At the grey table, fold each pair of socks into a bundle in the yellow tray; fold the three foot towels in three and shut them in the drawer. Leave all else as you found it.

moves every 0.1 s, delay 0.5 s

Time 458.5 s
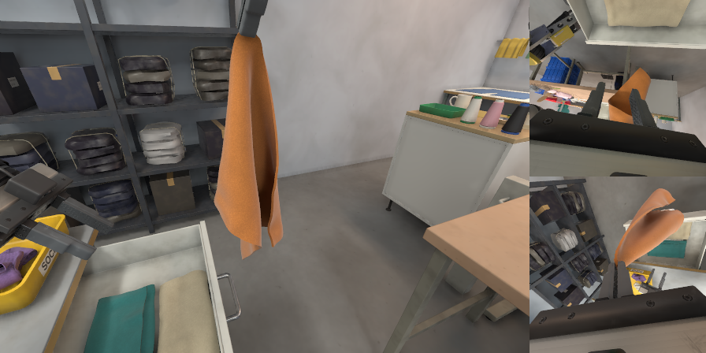C528 R506495337473583549519555418003e578492298 L449563321571570498504500600041e381532256 E487529

hold
hold
hold
hold
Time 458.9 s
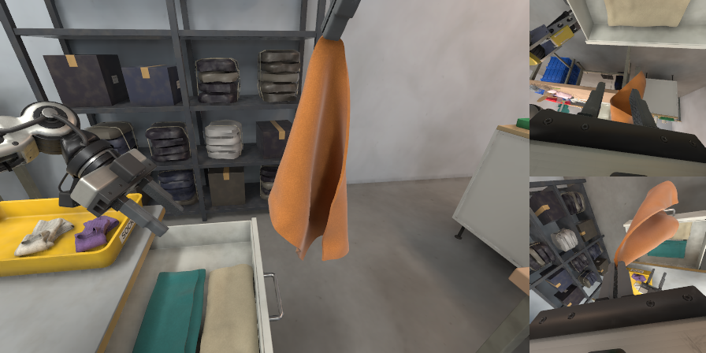C528 R520495335480583552508555417003e586492287 L461563327570570488517500599041e386532272 E494529

hold
hold
B500500501
B500500506
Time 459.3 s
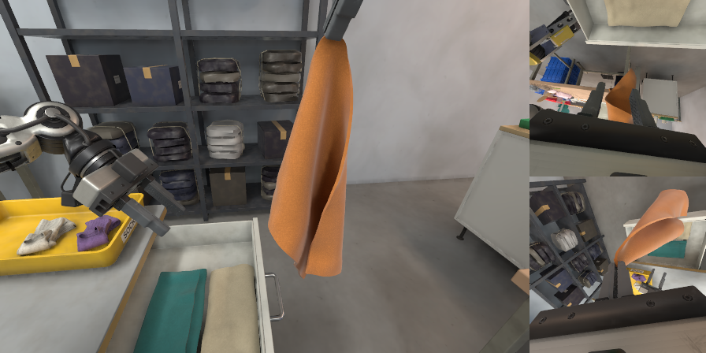C528 R521495335480583553508555417003e587492287 L462563327570570488517500599041e386532272 E494529

B500500512
R499500500500500499500 B500500519
B500500526
L499500500 B500500533
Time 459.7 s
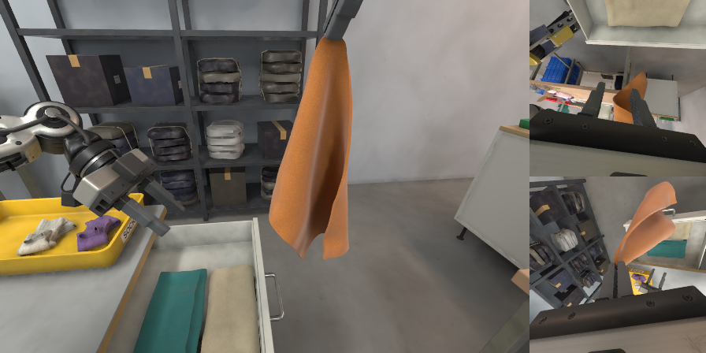C528 R521495335480583553508555417003e587492287 L462563327570570488517500599041e386532272 E494529

R499500500500499500500 B500500538
B500500544
B500500550
B500500556
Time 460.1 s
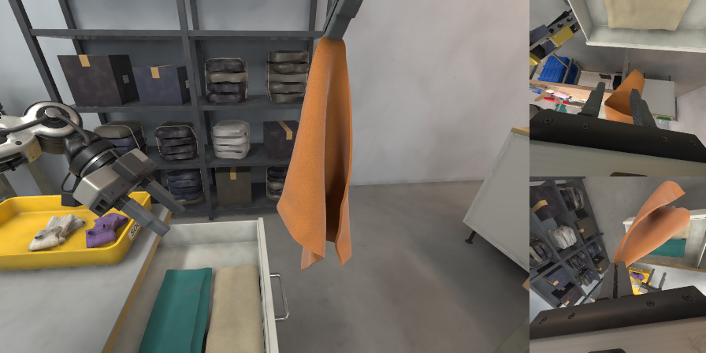C528 R520495335480583552508555417003e585492288 L462563327570570488517500599041e385532271 E494529

L499500499 B500500560
B500500565
B500500569
L500500500 B500500573
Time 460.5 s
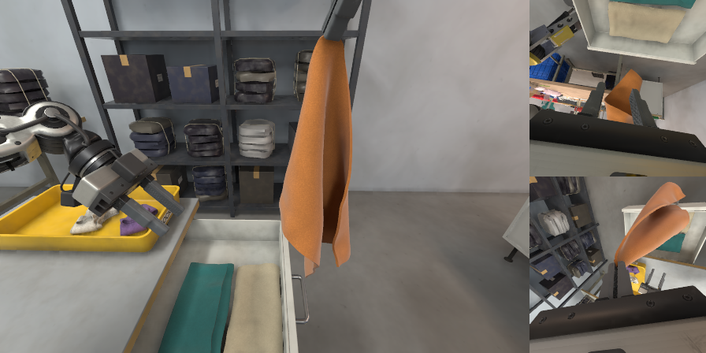C528 R520495335480583552508555417003e585492289 L461563327570570488517500599041e385532270 E494529

B500500576
B500500578
R499499499 B500500580
B500500582
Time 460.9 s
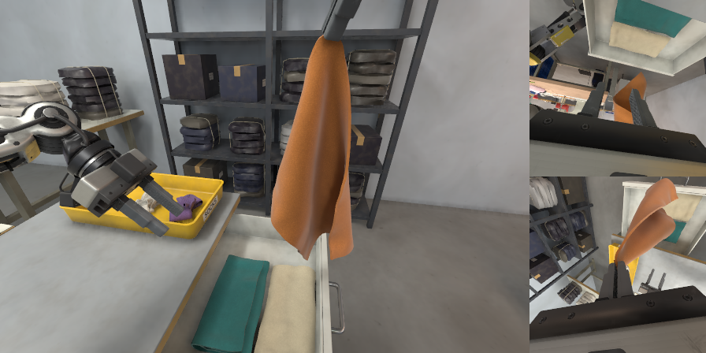C528 R520495335480583552508554417003e586492287 L461563327570570488517500599041e385532272 E494529

B500500583
R500500500 B500500583
B500500583
B500500583
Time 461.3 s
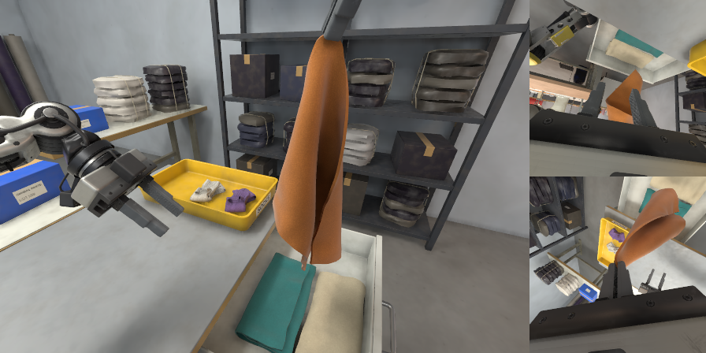C528 R520495335480583552508554417003e584492290 L461563327570570488517500599041e384532268 E494529

B500500582
B500500580
B500500577
L500500500 B500500574
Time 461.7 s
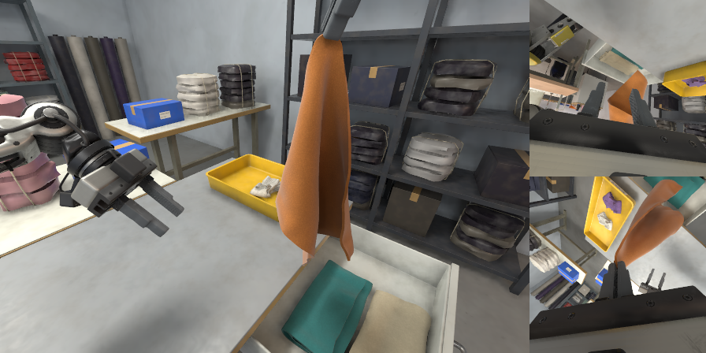C528 R520495335480583552508554417003e584491290 L461563327570570488517500599041e384532268 E494529

B500500571
B500500567
B500500563
R501500500 B500500559
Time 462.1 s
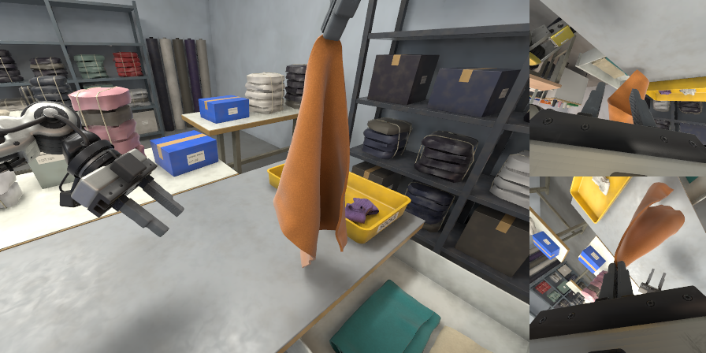C528 R520495335480583552508554417003e584491289 L461563327570570488517500599041e384532268 E494529

B500500553
B500500547
L501500500 B500500542
B500500536
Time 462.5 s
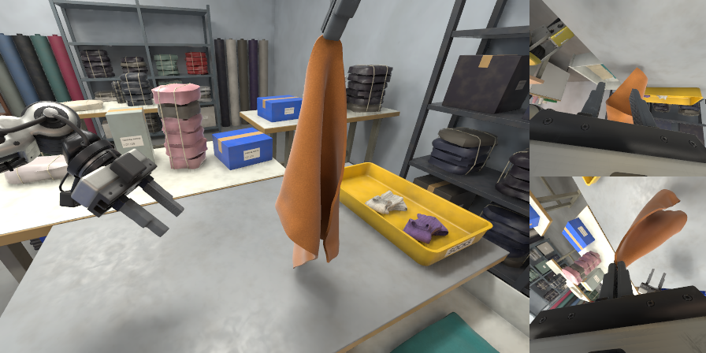C528 R520495335480583552508555417003e584491289 L461563327570570488517500599041e384532269 E494529

B500500530
B500500523
R501500500 B500500516
L501500501 B500500509
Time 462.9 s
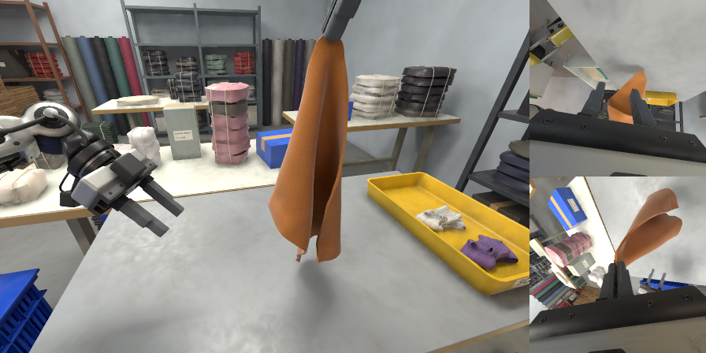C528 R520495335480583552508555417003e585492288 L461563327570570488517500599041e385532270 E494529

B502500503
R501500499 B512500500
R501500500 B524500500
R500501503 B529500500
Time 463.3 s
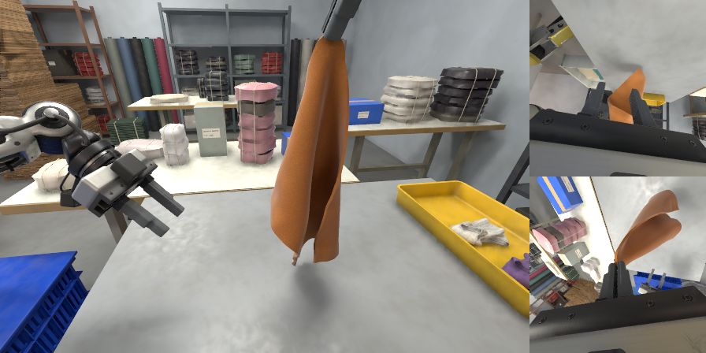C528 R520495335480583552508555417003e586492287 L461563327570570488517500599041e385532271 E494529

B523500500
hold
hold
hold
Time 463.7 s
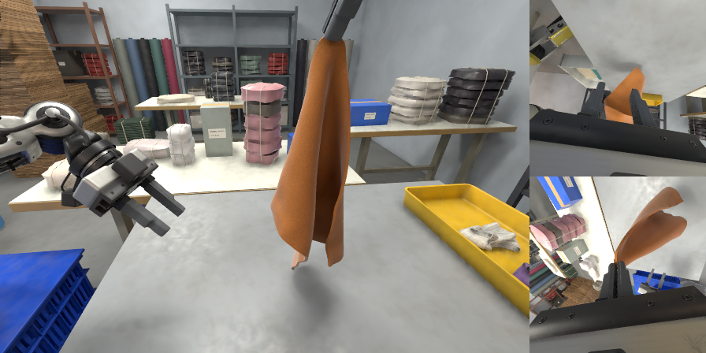C528 R520494335480583553508555417003e586492289 L462563327570570488517499599041e386532274 E494529

hold
hold
hold
hold
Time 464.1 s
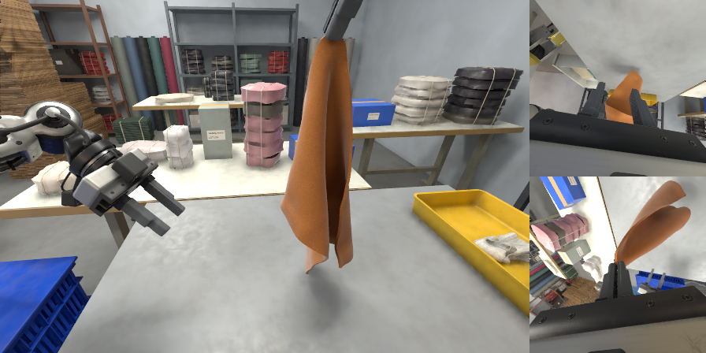C528 R521495335480583552508554416003e586492286 L462563327570570488517500598041e386532272 E494529

hold
hold
hold
hold
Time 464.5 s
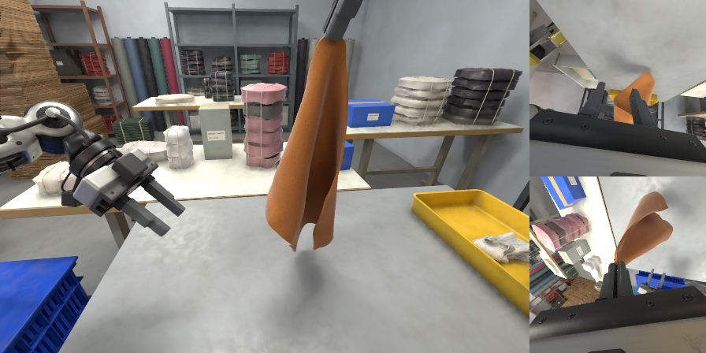C528 R520495335480583552508555417003e586492287 L462563327570570488517500598041e386532272 E494529

hold
hold
hold
hold
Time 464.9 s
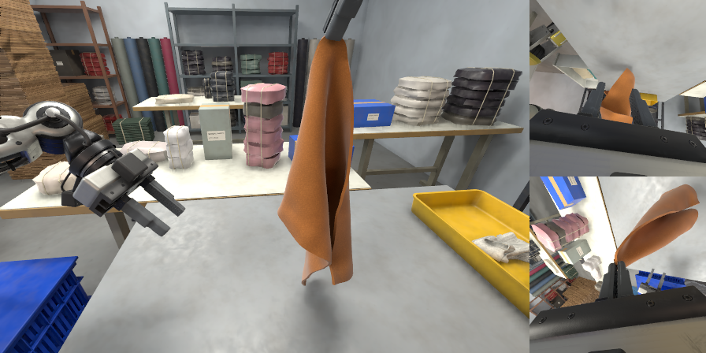C528 R521495335480583552508555417003e586492287 L462563327570570488517500599041e386532272 E494529

hold
hold
hold
hold
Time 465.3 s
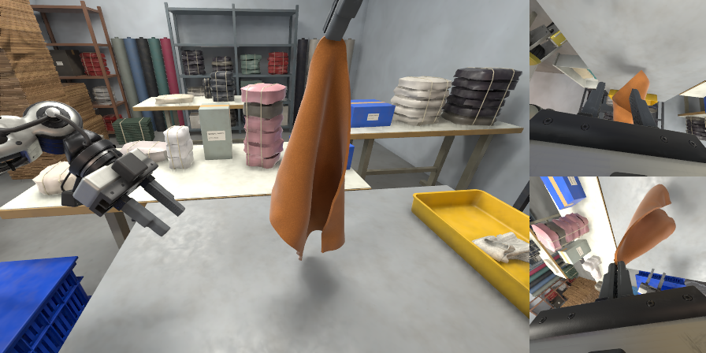C528 R521495335480583552508555417003e586492287 L462563327570570488517500599041e386532272 E494529

hold
hold
hold
hold
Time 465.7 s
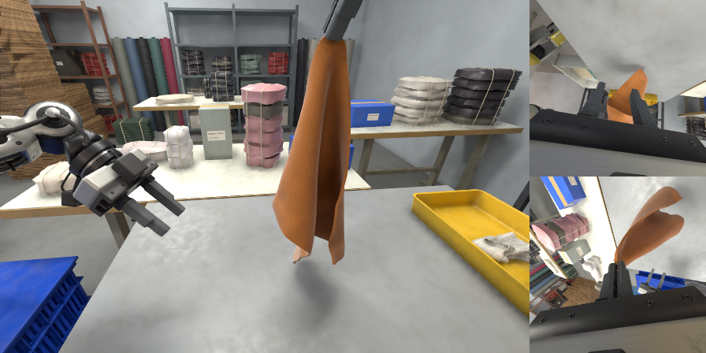C528 R521495335480583552508555417003e586492287 L462563327570570488517500599041e386532272 E494529

hold
hold
hold
hold
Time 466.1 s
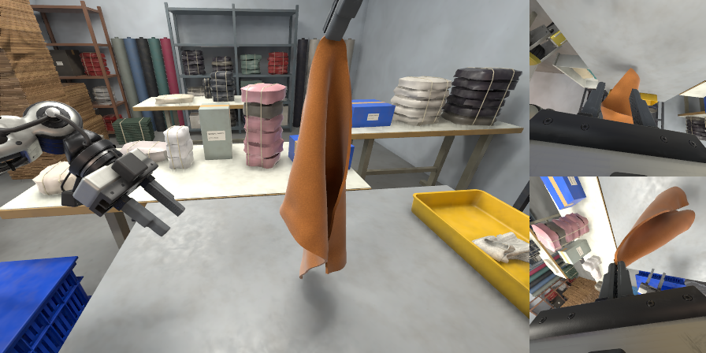C528 R521495335480583552508555417003e586492287 L462563327570570488517500599041e386532272 E494529

hold
hold
hold
hold
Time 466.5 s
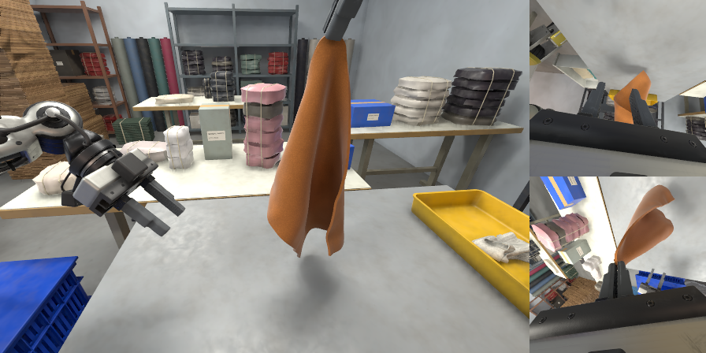C528 R521495335480583552508555417003e586492287 L462563327570570488517500599041e386532272 E494529

hold
hold
hold
hold
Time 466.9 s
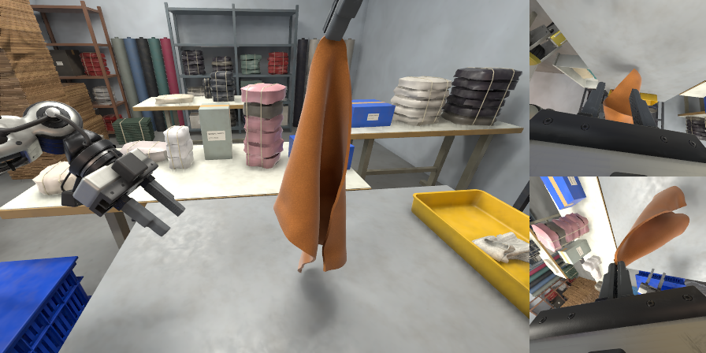C528 R521495335480583552508555417003e586492287 L462563327570570488517500599041e386532272 E494529

hold
hold
hold
hold
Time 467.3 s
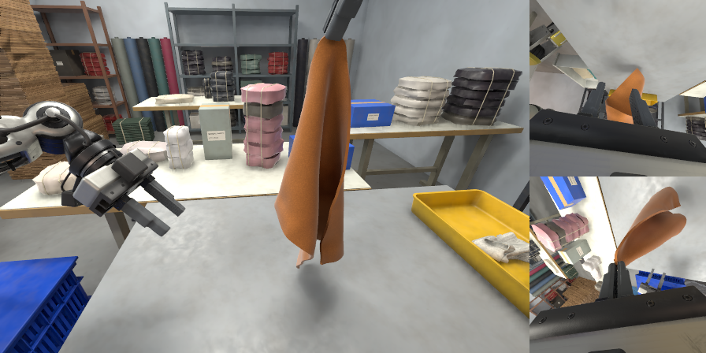C528 R521495335480583552508555417003e586492287 L462563327570570488517500599041e386532272 E494529

hold
hold
hold
hold
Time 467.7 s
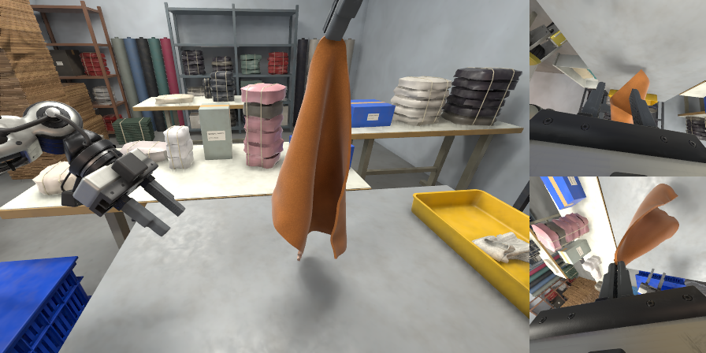C528 R521495335480583552508555417003e586492287 L462563327570570488517500599041e386532272 E494529

hold
hold
hold
hold
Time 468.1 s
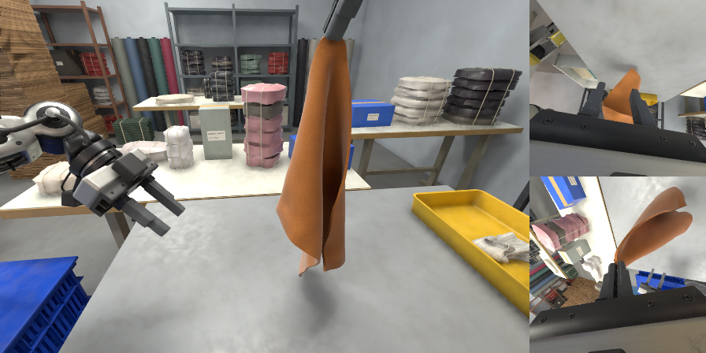C528 R521495335480583552508555417003e586492287 L462563327570570488517500599041e386532272 E494529

hold
hold
R500500500501497498500 L501499501500500499500
R500500499502494495500 L502498502500499498500
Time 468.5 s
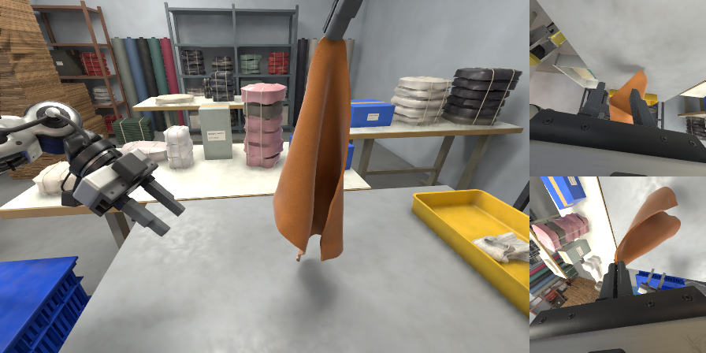C528 R521495335480583552508555417003e586492287 L462563327570570488517500599041e386532272 E494529

R500500499502491493500 L503498503500499498500
R499500499502490492500 L503497503499498497500
R499501500503489492500 L504496504499498497500
R499501499503489492500 L504497504500499497500
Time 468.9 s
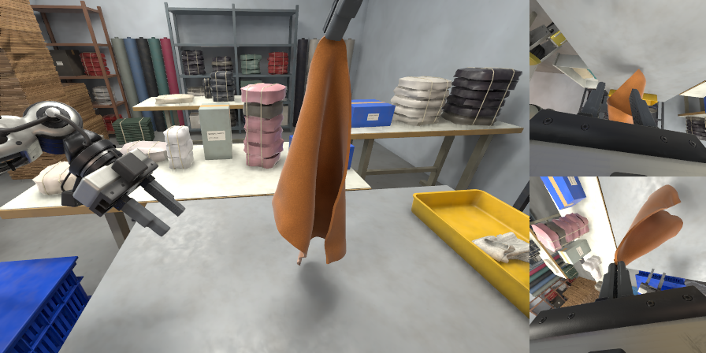C528 R521495335480583552508555417003e586492287 L462563327570570488517500599041e386532272 E494529

R500500499503489492500 L504497504500499497500
R500500499503489492500 L504497504499498497500
R500500499503489492500 L504497504499498497500
R500500499503489492500 L504497503500498497500
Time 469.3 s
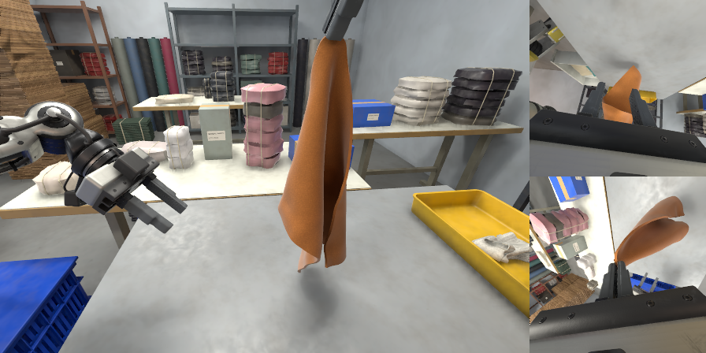C528 R520495335482583552526556421003e586492287 L463562328573567489515500599041e386532273 E494529

R499501499503489491500 L503496503500498497500
R499501499503489491500 L503496504500499496500
R499500500503489492500 L504497504500499496500
R500500500503489492500 L504497504499498497500
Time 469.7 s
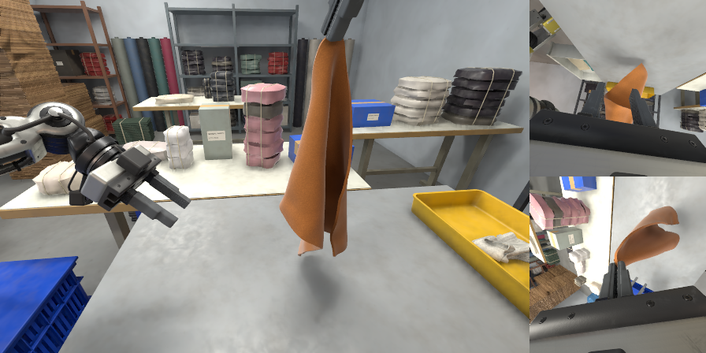C528 R520495334483583553545555430003e586492287 L465560330576564490513500599041e387533273 E494529

R500500499503489492500 L504496503499498497500
R500500499503489492500 L504497503500499497500
R500500500502489492500 L503497504500499497500
R500500500502489492500 L503496504500498497500
